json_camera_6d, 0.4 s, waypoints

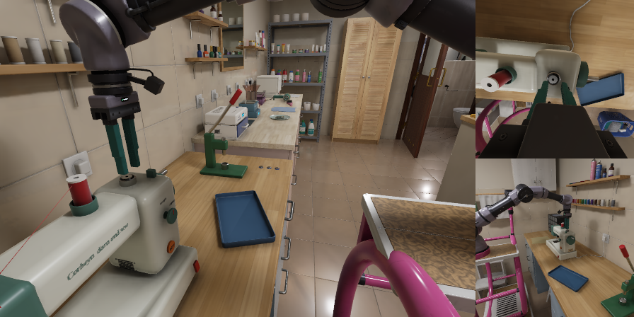R -217 12 481, 2 93 37, 26 -37 89, 26. Camera 499, -2 -93 -37
{"arm": {"position": [-0.217, 0.012, 0.481], "rotation": [-0.965, -0.079, 0.250, 0.261, -0.365, 0.893], "gripper": 0.026}}

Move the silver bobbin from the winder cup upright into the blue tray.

{"arm": {"position": [-0.223, 0.015, 0.479], "rotation": [-0.965, -0.081, 0.250, 0.262, -0.366, 0.893], "gripper": 0.026}}
